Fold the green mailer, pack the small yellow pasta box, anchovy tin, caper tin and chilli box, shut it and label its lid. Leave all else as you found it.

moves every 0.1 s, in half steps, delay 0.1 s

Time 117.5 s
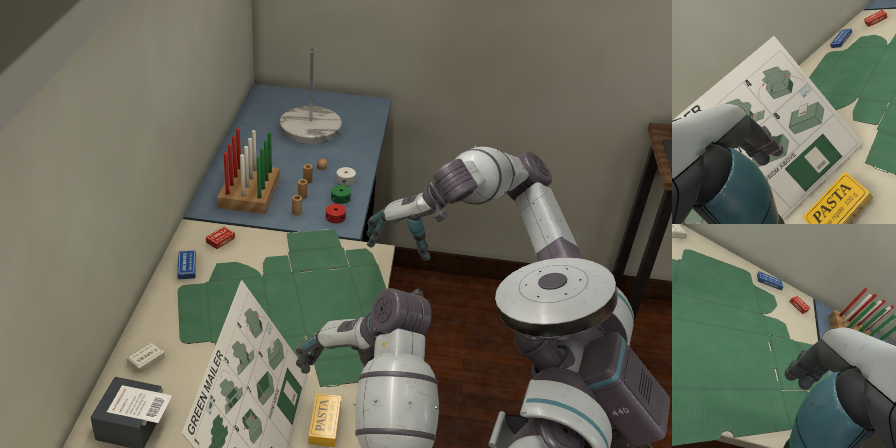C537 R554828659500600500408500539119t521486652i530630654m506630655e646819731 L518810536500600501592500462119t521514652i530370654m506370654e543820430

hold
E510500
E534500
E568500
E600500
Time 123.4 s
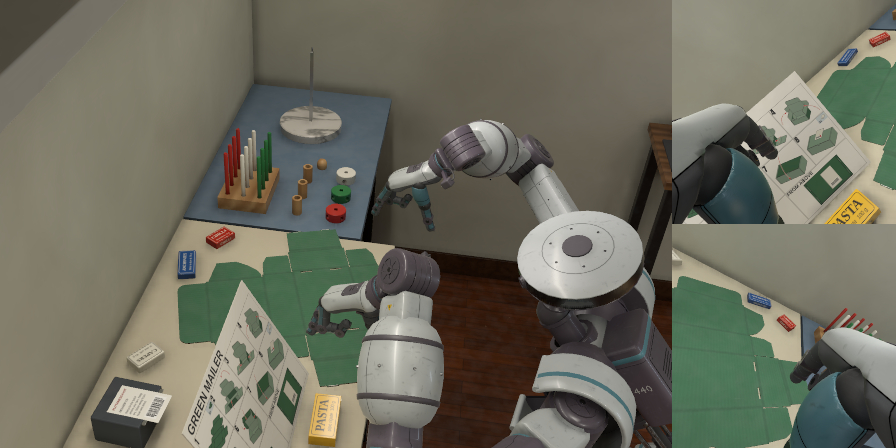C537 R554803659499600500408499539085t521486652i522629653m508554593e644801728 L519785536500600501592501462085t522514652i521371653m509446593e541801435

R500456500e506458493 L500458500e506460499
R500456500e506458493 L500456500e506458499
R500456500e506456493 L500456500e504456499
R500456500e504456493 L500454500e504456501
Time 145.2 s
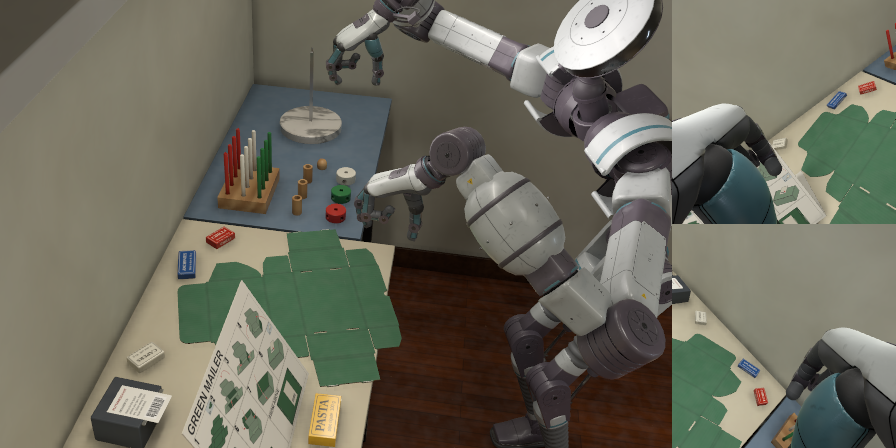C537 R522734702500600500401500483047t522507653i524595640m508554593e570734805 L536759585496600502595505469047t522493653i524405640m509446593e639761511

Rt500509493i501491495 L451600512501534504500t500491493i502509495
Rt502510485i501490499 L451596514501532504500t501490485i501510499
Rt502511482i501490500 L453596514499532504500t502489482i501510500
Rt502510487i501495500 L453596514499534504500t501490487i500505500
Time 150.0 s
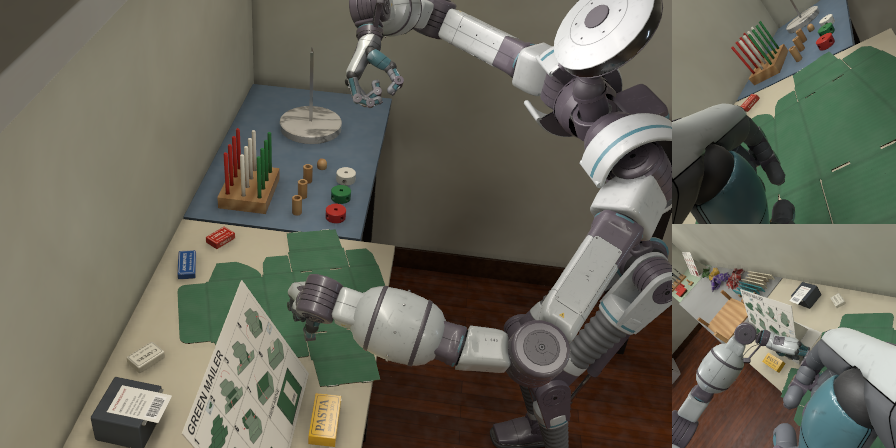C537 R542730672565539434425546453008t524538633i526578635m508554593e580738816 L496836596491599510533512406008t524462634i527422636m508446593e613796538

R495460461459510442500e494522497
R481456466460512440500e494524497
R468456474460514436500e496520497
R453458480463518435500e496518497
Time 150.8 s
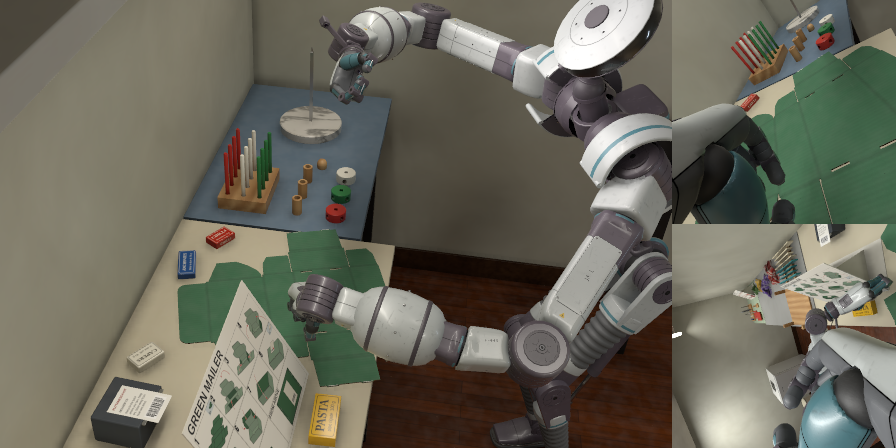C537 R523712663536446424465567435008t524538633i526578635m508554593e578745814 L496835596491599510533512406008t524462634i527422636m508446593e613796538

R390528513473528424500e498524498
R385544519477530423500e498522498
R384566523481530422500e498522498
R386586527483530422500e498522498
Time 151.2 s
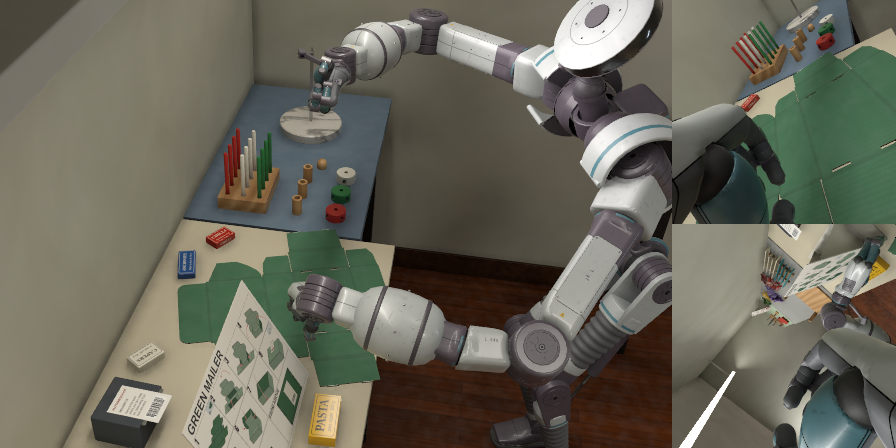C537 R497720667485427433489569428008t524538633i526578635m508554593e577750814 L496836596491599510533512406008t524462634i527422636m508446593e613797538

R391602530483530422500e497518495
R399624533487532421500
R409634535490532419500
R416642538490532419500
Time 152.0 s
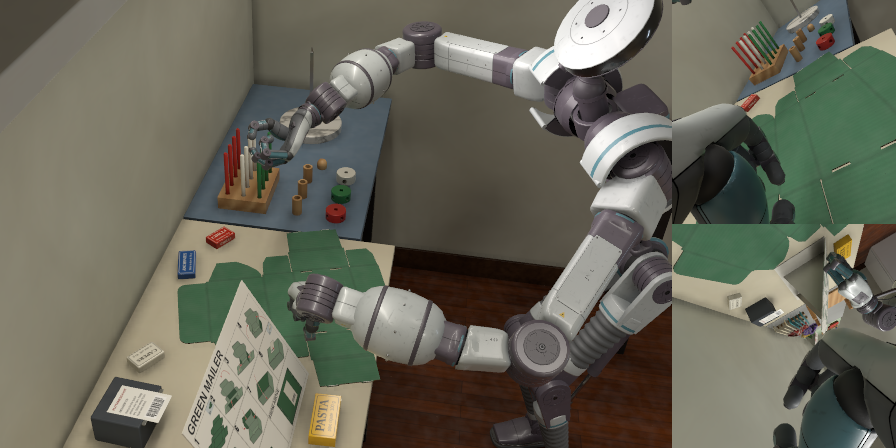C537 R457778684405490470522547414008t524538633i526578635m508554593e574760809 L496836596491599510533512406008t524462634i527422636m508446593e613797538

R462632534495532424500e476536465
R475618528495530426500e476534463
R490610523494526430500e476536461
R502596514493524434500e478534462
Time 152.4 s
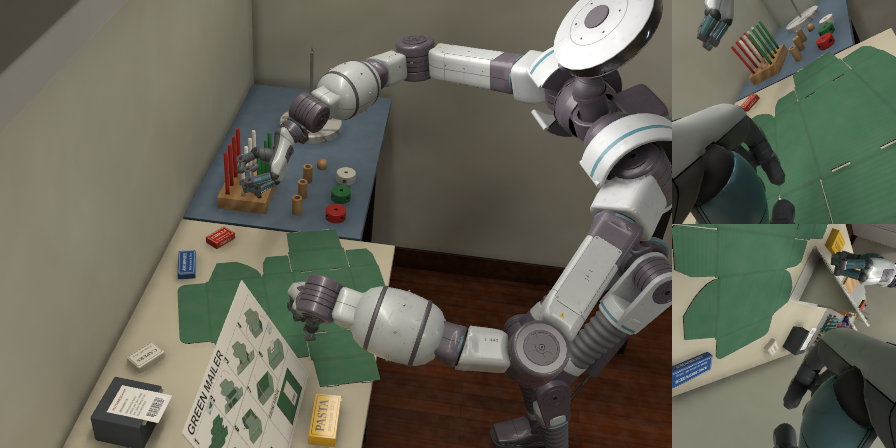C537 R451806692409540490524531408008t524538633i526578635m508554593e569767802 L496836596491599510533512406008t524462634i527422636m508446593e613797538

R513586508493520436500e480532462
R522576502492516440500e482530464
R531566497491514444500e483530467
R536558494491512446500e485530467
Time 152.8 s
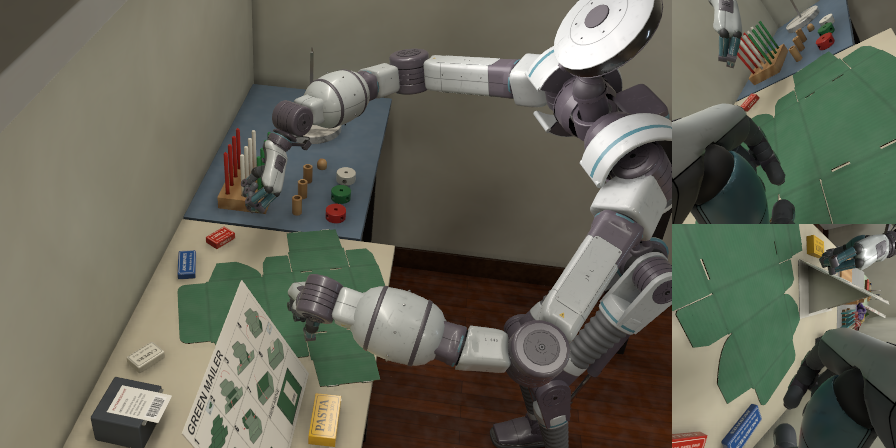C537 R457825693434575497522515404008t524538633i526578635m508554593e566774794 L496836596491599510533512406008t524462634i527422636m508446593e613797538

R538546492492508450500e487526467
R541538489492506454500e489524470
R541532489491504456500e491524472
R537526488493502460500e490522474
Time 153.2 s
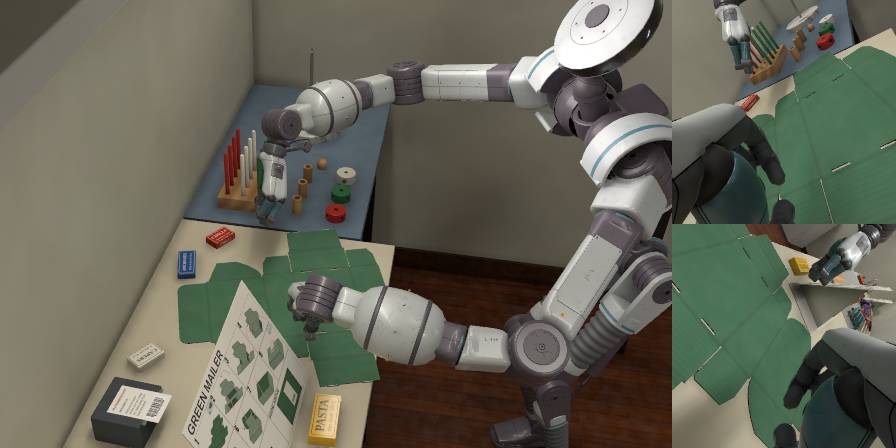C537 R467834691464593494520502402008t524538633i526578635m508554593e564780788 L496836596491599510533512406008t524462634i527422636m508446593e613796538

R534520490494502464500e492520476
R532512489493500470500
R528508491494500475500
R524508492496500477500
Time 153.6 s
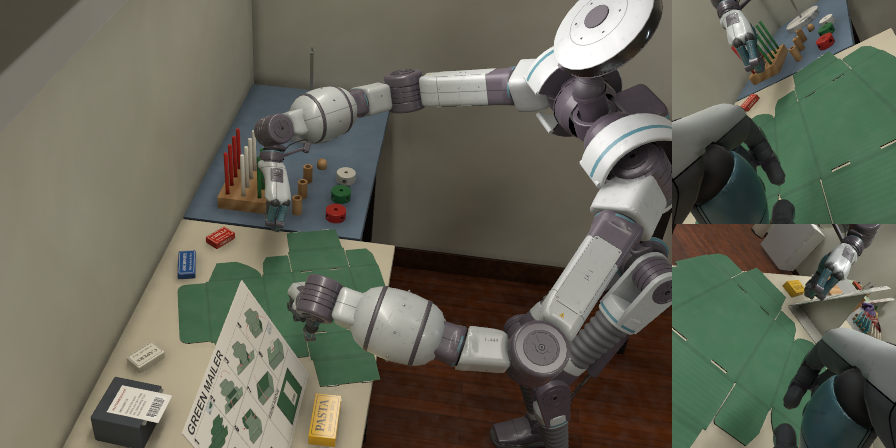C537 R474838689486598490519493402008t524538633i526578635m508554593e563783785 L496836596491599510533512406008t524462634i527422636m508446593e613797538

R519506493495500481500
R513504496496500487500
R509502497497500491500
R504500499
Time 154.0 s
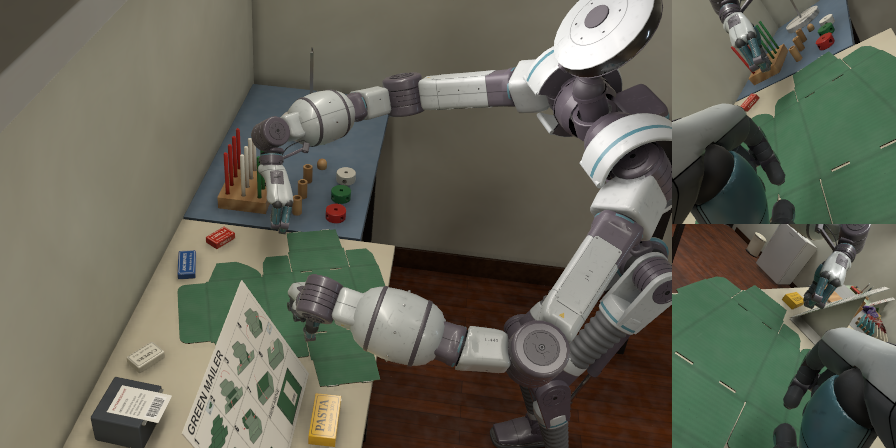C537 R478838687496599487518488402008t524538633i526578635m508554593e562785783 L496836596491599510533512406008t524462634i527422636m508446593e613797538

hold
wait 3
R502500500
R502498500
hold
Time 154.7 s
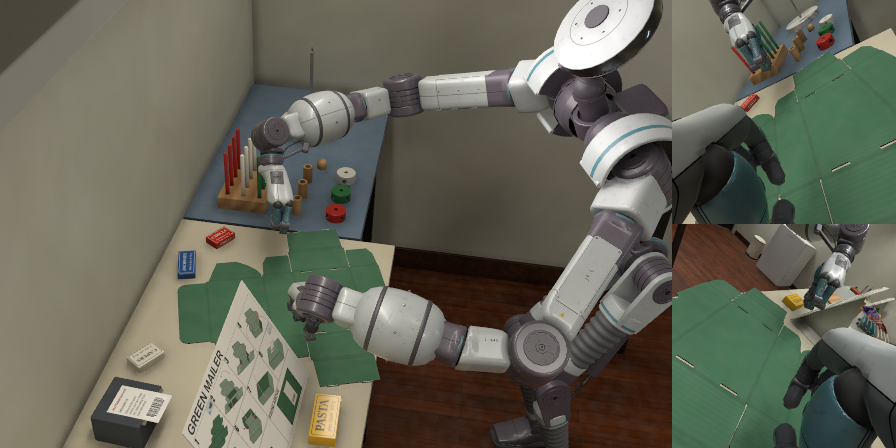C537 R479838687497599487518488402008t524538633i526578635m508554593e562785783 L496836596491599510533512406008t524462634i527422636m508446593e613797538

hold
hold
R504548501500498498500 L498544498
R506594503 L499584496
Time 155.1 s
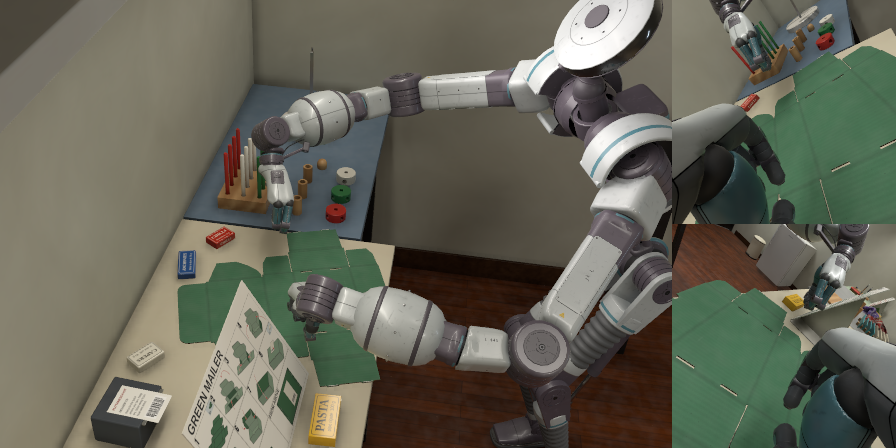C537 R479839687496599487518488402008t524538633i526578635m508554593e562786782 L496836596491599510533512406008t524462634i527422636m508446593e613797538

R506612501 L498596498
R500586500 L496570499
R502562500 L498552500
R504544501 L502540500e503510505
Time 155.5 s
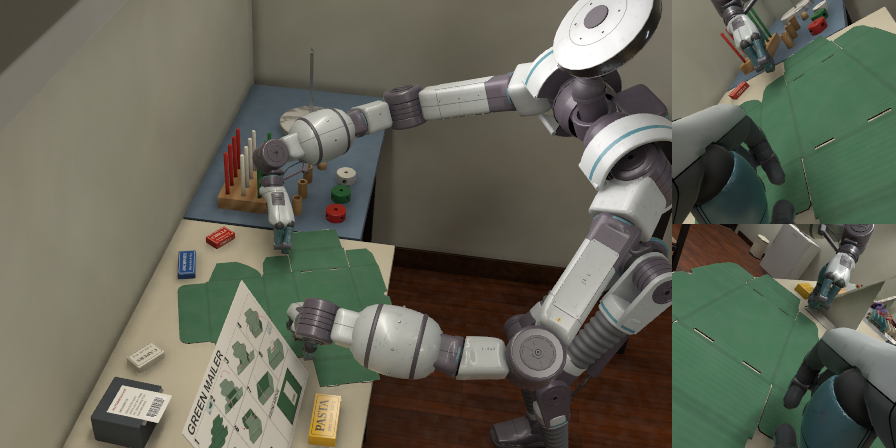C537 R480859688498599487518488402008t524538633i526578635m508554593e565795779 L495854596492599510533512406008t524462634i527422636m508446593e614804542

R500526498 L502526502
R501518496 L500518502
R500510498
hold
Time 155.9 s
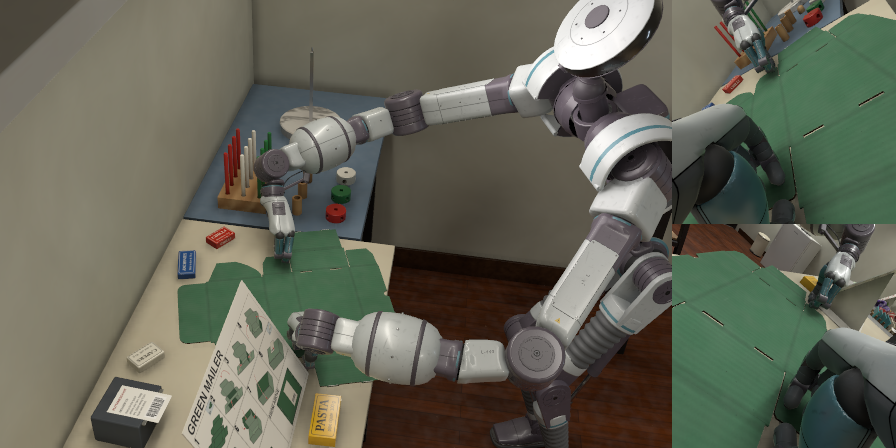C537 R480863687497599487518488402007t524538633i526578634m508554593e565796778 L496859596491599510533512406008t524462634i527422636m508446593e614805543

hold
L500506500
Rt500499501i499501501 L500508500
Ri499502502 Li499499500
R500510498t500499502 Li499499500
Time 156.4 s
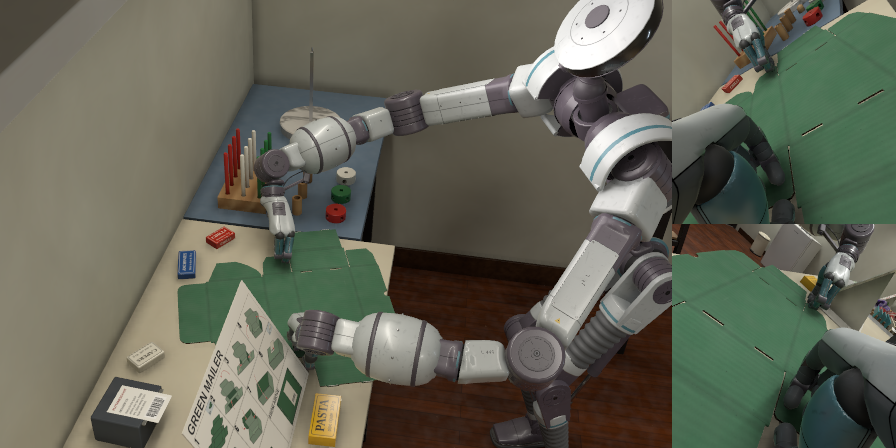C537 R480863687497599487518488402007t524538633i526578635m508554593e565796777 L496860596491599510533512406008t524462633i526422635m508446593e614805543

Lt500500499
L498506500
L498506502
R501510492 L496506510
R505510485502500498500i499503502 L495504515502498498500
R505508483 L495504517t500500501i499498502
R504506487e496494497 L496502511
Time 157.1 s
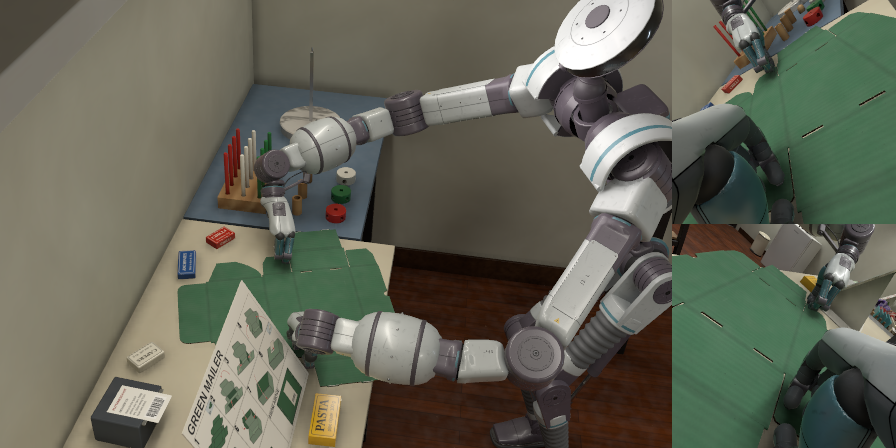C537 R481863686498599488518489402008t524538633i526578635m508554593e564796776 L496860598492599511534513407008t524463633i526422634m508446593e614806544

R501498492 L497496508
R501492494 L497490506502500500500
R501480494 L497478508
R502464490t500503499i500499499 L498464510t500496498i500501499
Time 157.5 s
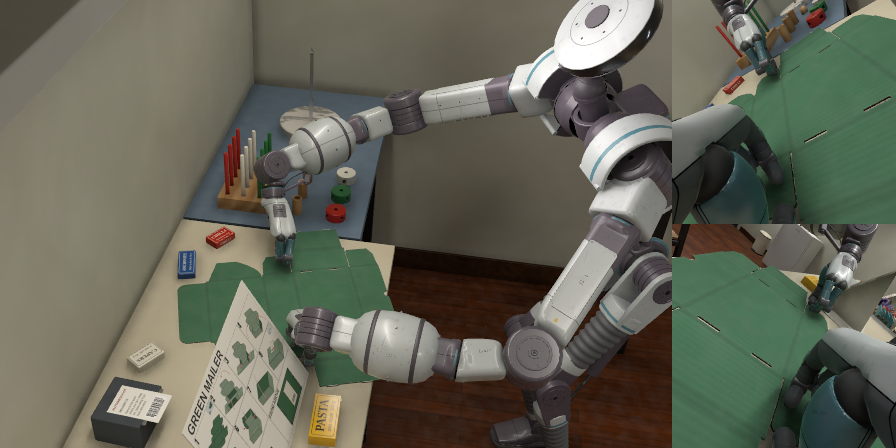C537 R481862685498599489518489402013t524534635i526581637m508554593e564795777 L495858599492599512534514407012t524465635i526420636m508446593e613805543

R503452482t501505498 L497454518t500495498
R507450473t501506497i501498499 L495450528t501494497
R509452457496500499500t501508496i500499499 L490450545504500501500
R513456439492500497500t501509497 L487456561508500501500t502492498e482494511
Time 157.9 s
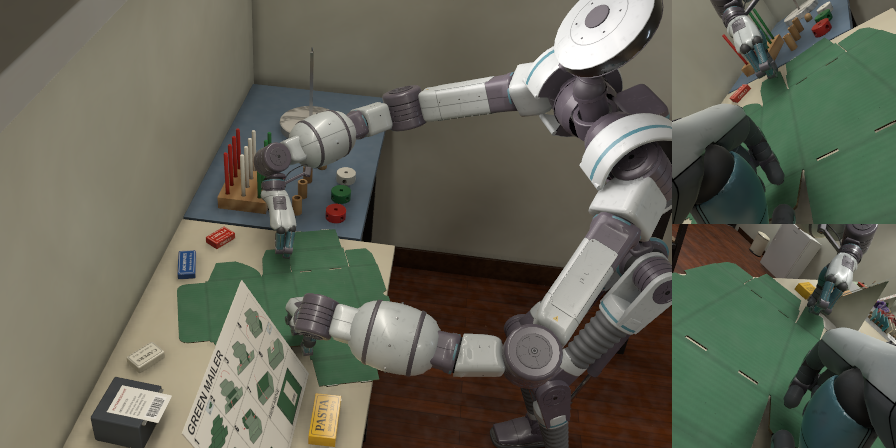C537 R481852681498599488518489402014t523533635i526579636m508554593e562792777 L494848602491599512534514407012t523466634i526421635m508446593e611803543

R516474422489498496500t502510497e488504474 L485474577511500504500e480506519
R517496414487498496500t502508498e490514466 L483496584513500504500t502494499e483520529
R517520416486500498500t502504499 L484520582513500504500e488532536
R514534429486500498500t502499501 L485536573513500504500t500502502e494538537
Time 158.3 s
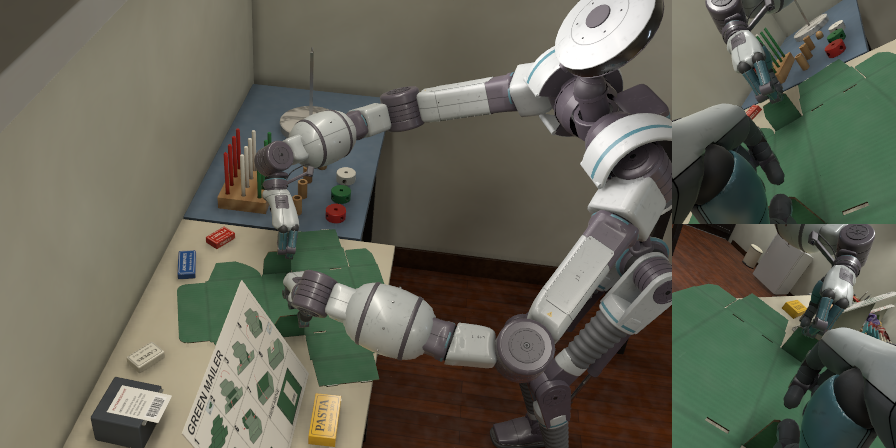C537 R484847665500598480518481404002t524544629i526579635m508554593e560794771 L492843618489597519533522408002t525456630i526421635m508446593e607805549

R511544447486500498500t501497503 L490546555513500504500t499504503e500538533
R506548465488500498500t501496504 L494546537511498506500t499504503
R504548478490500498500t500495503 L496548522507498505500t499504502
R504546489t500495503 L500548510506500503500t499504502
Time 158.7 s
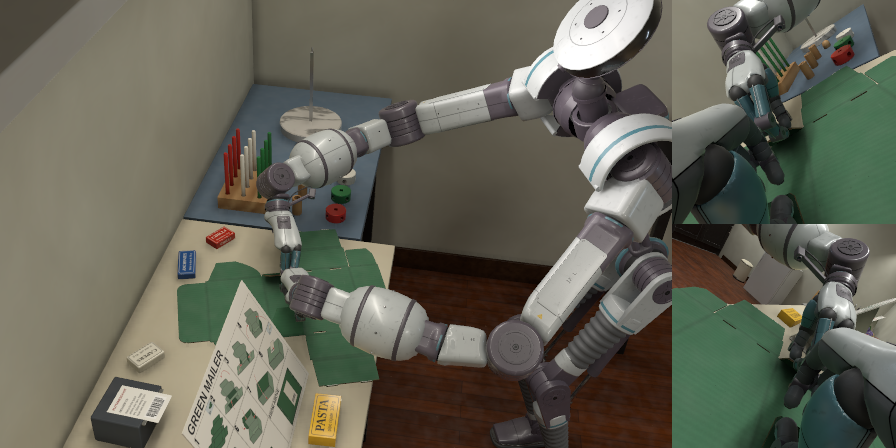C537 R486856655502596472518472406004t526542632i526579635m508554593e562801764 L489852629486595527533530411005t525459633i526421635m508446593e608812555

R503534494t499496502 L501534506
R501516496t499497501 L501516504t500503501
R501514496500502500500t499497502 L501512504i500499500
Rt499496502 L499512504
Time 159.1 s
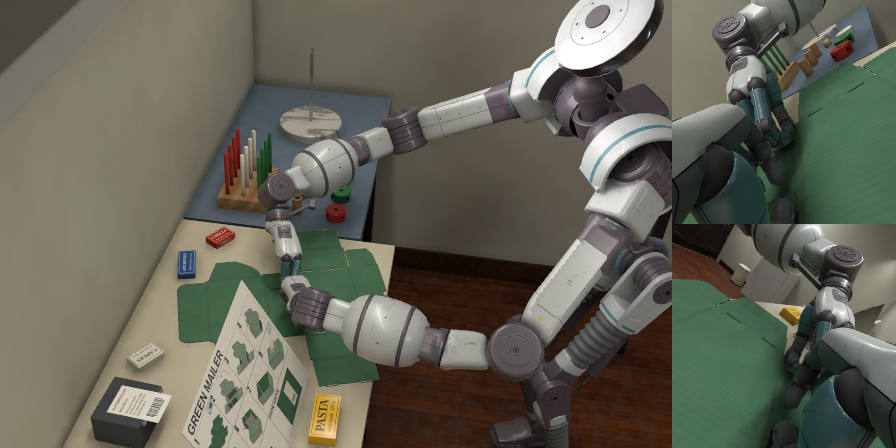C537 R487860654501595470518470406006t525539632i526578635m508554593e563803763 L489856629485594529533533411006t524461633i526422635m508446593e608814556

R499512496500500500500 Lt501503502
R498508498i500501501 L499508504t501504502i500498500
R497486504502500500500t499495503 L500486498498500500500
R496460511504500501500 L502460488496500497500i500498501
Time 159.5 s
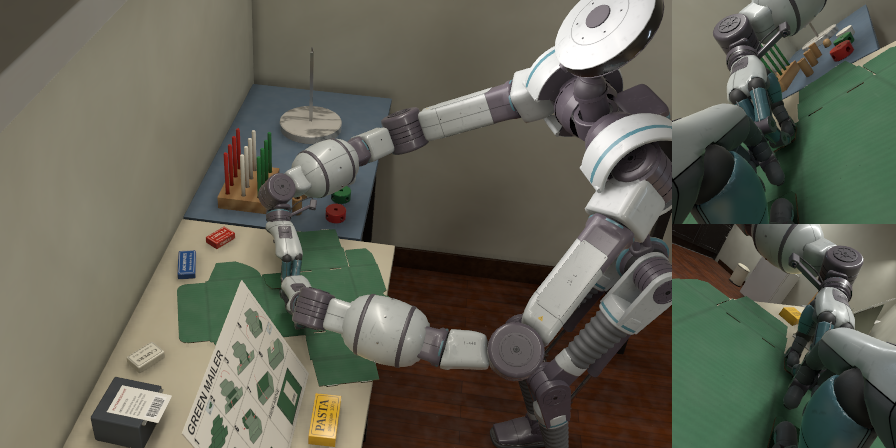C537 R487860654501595470518470406007t524539632i526578635m508554593e563803764 L489856629485595529533532411007t524462633i526422635m508446593e608814555

R491444529508500501500e491460529 L503444470494500497500
R492448545510500502500e492458533 L508446455490500498500t500501501i500501500
R490462555512500502500t500502499i500500499e496464534 L512464443489500496500t500499500
R492476556512500500500e498470532 L514476444489500494500t500498499
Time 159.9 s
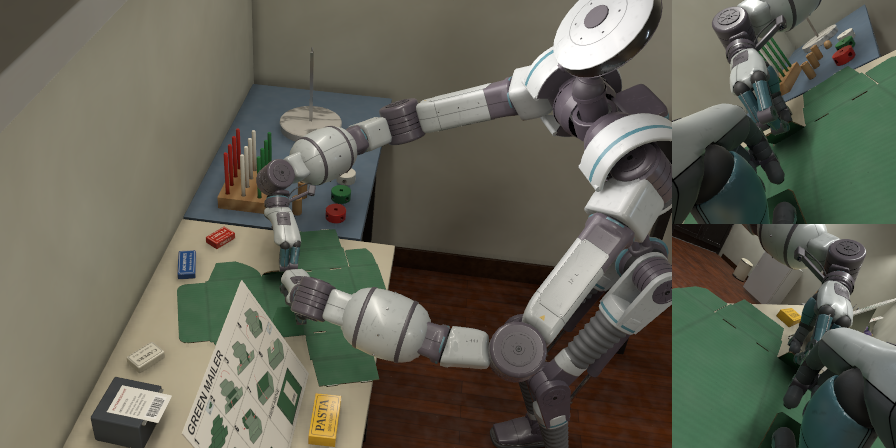C537 R485850662500597475518476405011t524535635i526579636m508554593e561796771 L491846622486596524534527410011t524465635i526421636m508446593e609807549

R503470553514500500500t501503499 L521472451487502494500t500497499
R517464552514500502500 L533462459487502496500
R526470573512500502500t500501499 L551468442489510496500
R530490598508500499500 L565488420492518497500e539474452
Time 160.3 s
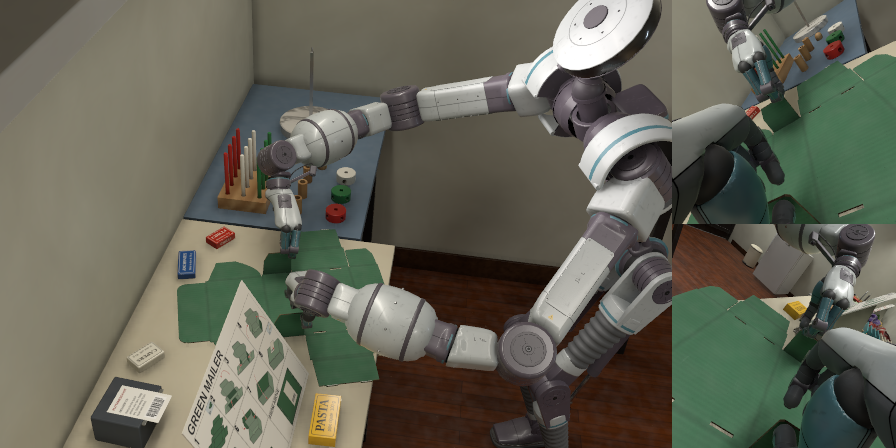C537 R486844673498599485518485403008t524538634i526579635m508554593e563790781 L496840612490598515533517407008t525462634i526421635m508446593e613801541

R527502612504500499500 L567500406496522497500e547478449
R525504612502498500500 L567504404498520498500e553482452
R530508607 L568510410498512498500e563488454
R535514601500500498500 L571516419e571490453
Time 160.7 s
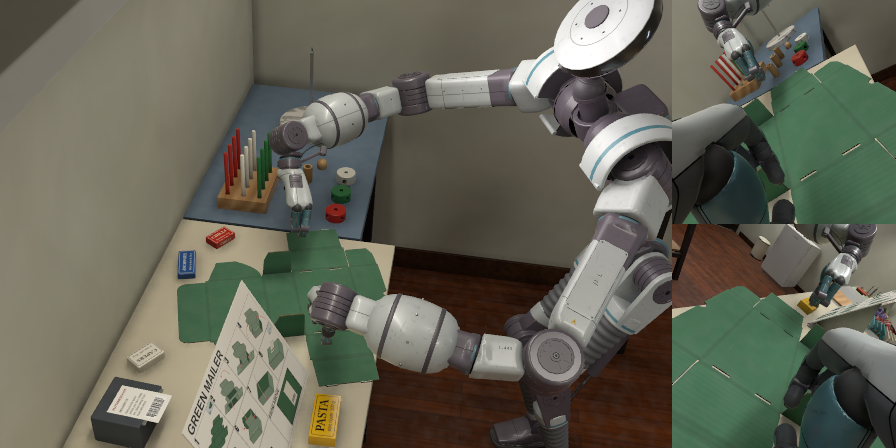C537 R492843697497599488519489402008t524538633i526579635m508554593e574787798 L511839592492599513520514403008t525462634i526421635m508446593e625798530

R542524595 L576524426e577492456
R542528584 L572528435e572492462
R528518551 L543518461
R511510518 L515510486
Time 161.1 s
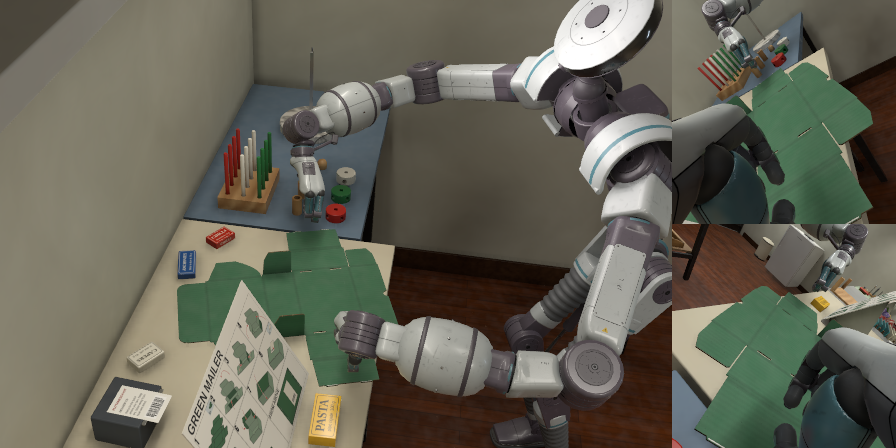C537 R501848716498599488518489402008t524538633i526579635m508554593e584786810 L526844578492599512519514403008t525462634i526421635m508446593e639796522

L498502500
hold
hold
R500498500
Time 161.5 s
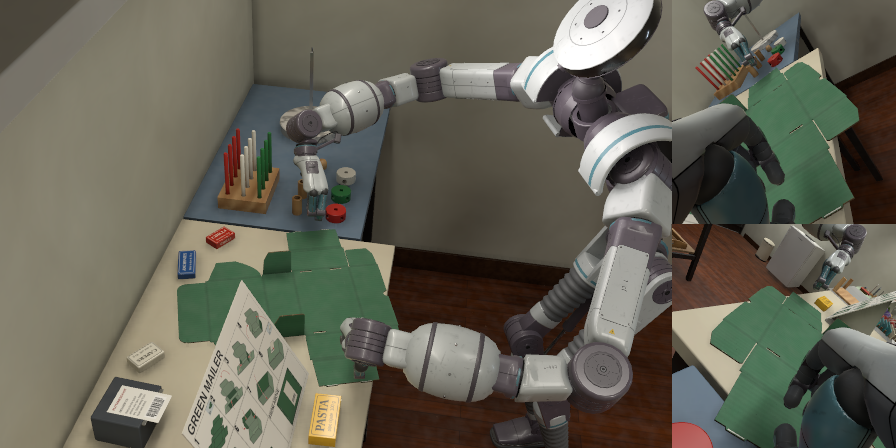C537 R501848716498599488518489402008t524538633i526579635m508554593e584786810 L526844577493599513519514403008t525462634i526421635m508446593e639796522

L502498500
R500500500 L502498500
L502500500
R500500500
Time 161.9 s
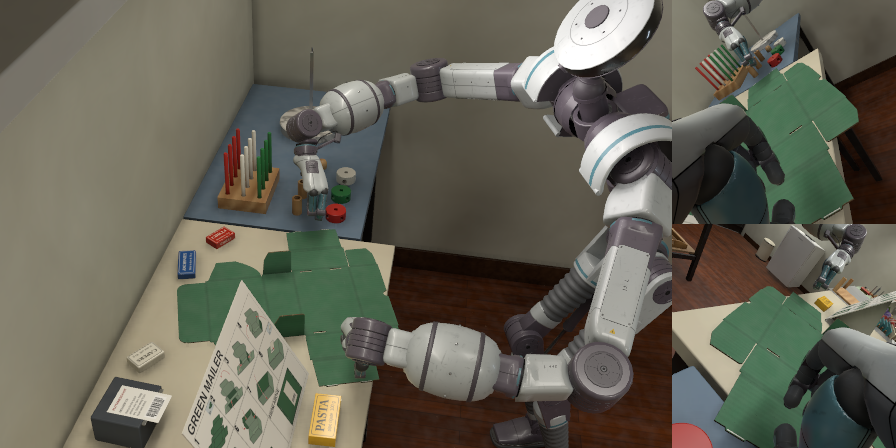C537 R501848716498599488518489402008t524538633i526579635m508554593e584786810 L526844577493599512519514403008t525462634i526421635m508446593e640796522

hold
hold
R500540502 L496542497
R497578504e502522488 L492580497500502500500
R498580502 L494582499
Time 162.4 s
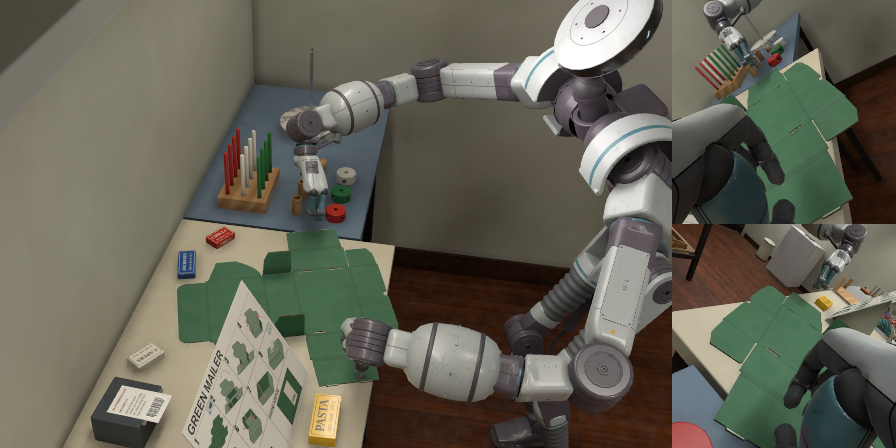C537 R501853717498599488518489402008t524538633i526579635m508554593e584789809 L526849577493599513519514403008t525462634i526421635m508446593e639799524

R496548501 L494546499500500500500
R502528498 L500528502
R503516496 L501516504
R501506494 L499506506
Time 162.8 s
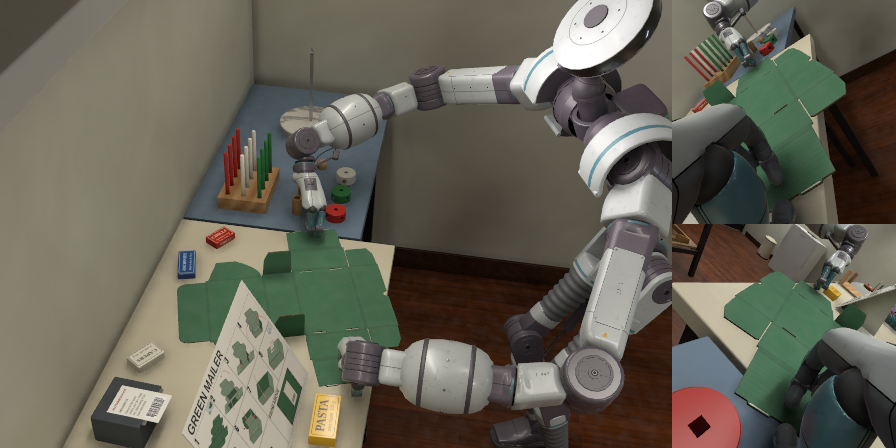C537 R501863717499599488518489402008t524538633i526579635m508554593e584791807 L525860577494599513519514403008t524462634i526421635m508446593e638802526

R502506490 L498504510
R503504484 L497504516
R503504482t500500501i499500501 L497504520
R502504486
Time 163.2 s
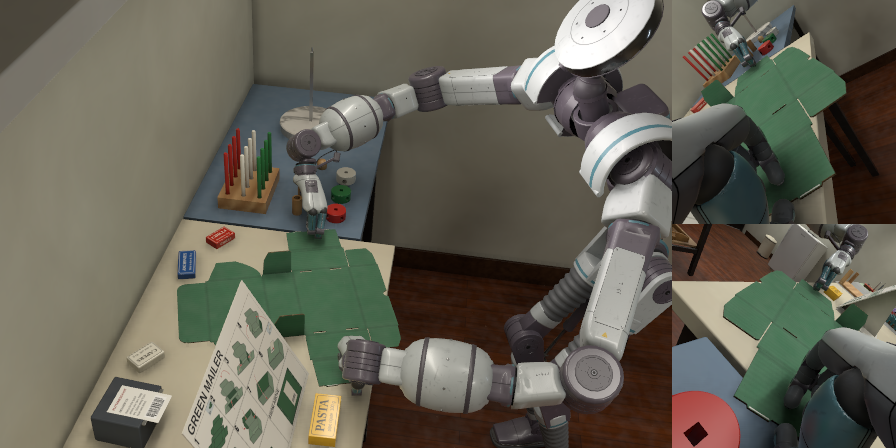C537 R501863714498599488518489402009t524536633i526578635m508554593e584792806 L525859579493599512519514403010t524464634i526422635m508446593e638802527

Rt500502500m500500499 L499504508t500498499
R501506494500500500500t501505499i501497499m500500497
R501506496t501506498m500499496 Lt500496499
R501504496t501505498m500500496 L497502506t500495499
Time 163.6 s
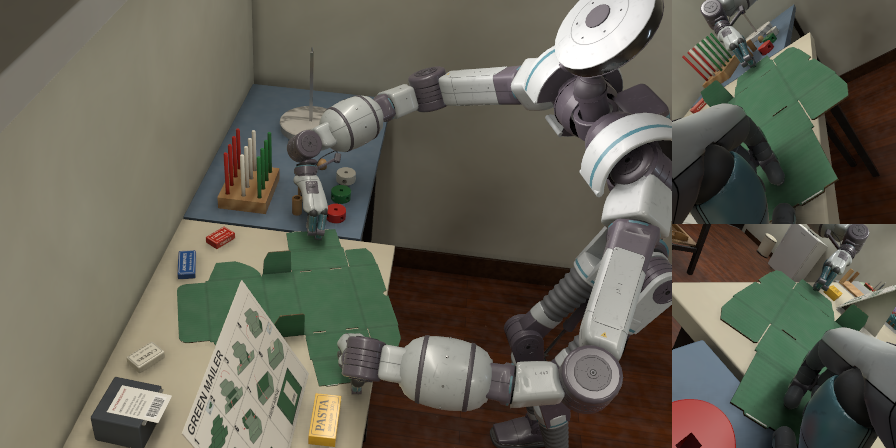C537 R502863714498599489518489402010t524535634i527577635m508554591e584792806 L525859580493599512519513403011t524465634i526422635m508446593e638803527

R501496496t500503500i499502501m500500502 L497494506
R501484494 L497484506t500494499
R501474496496500499500t500504500 L499474504504500501500t500493498
R503466496492500499500t501505498i500501500 L499466504510500502500
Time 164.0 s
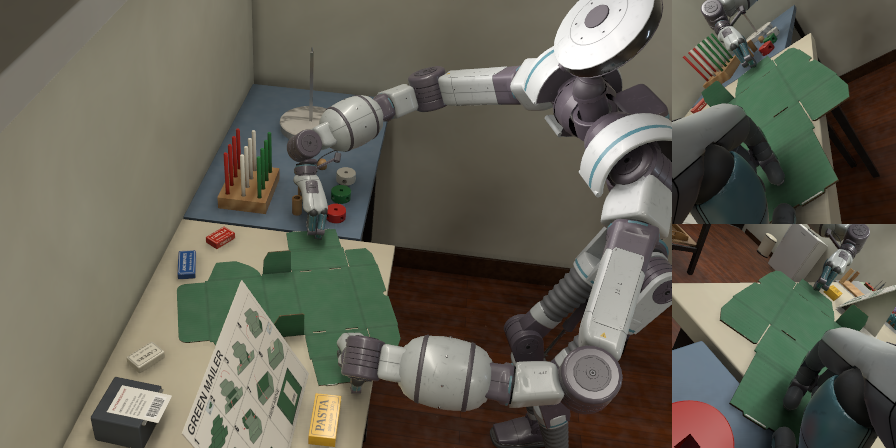C537 R501861714498599489518489402011t524534635i526578635m508554592e584791807 L524858580493599513519514403011t524465634i526422635m508446593e638802526

R503464494488500498500t501506498 L501464506512500502500t501493497e503492492
R501462492486500498500t501507497 L499462508514500502500t501493497
R502466490488500498500t501507497e501492506 L498466510512502502500t501493497
R502470486492500499500t501508497 L498472514
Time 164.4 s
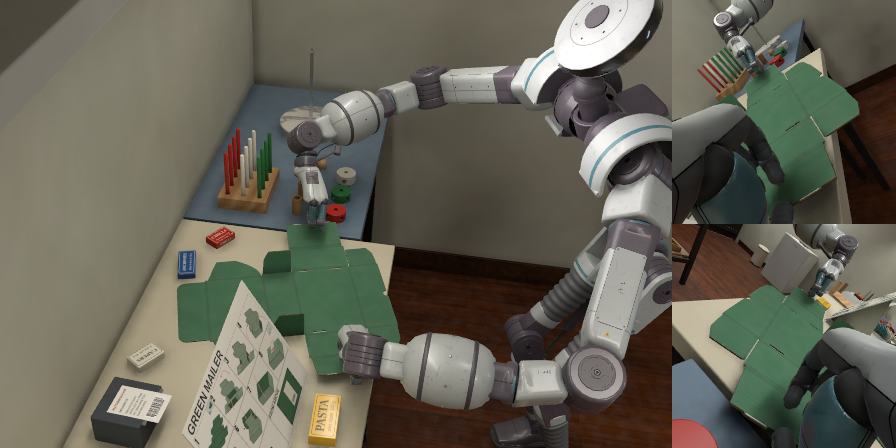C537 R502854713499598481518481403010t524535634i526579635m508554592e585790809 L524850581492597521519522404008t524463633i526422635m508446593e639801525

R503476480 L497478520504500501500
R504482476 L496482524t501495499
R505482472 L495484528
R505484472t500505499 L495486528t501496500
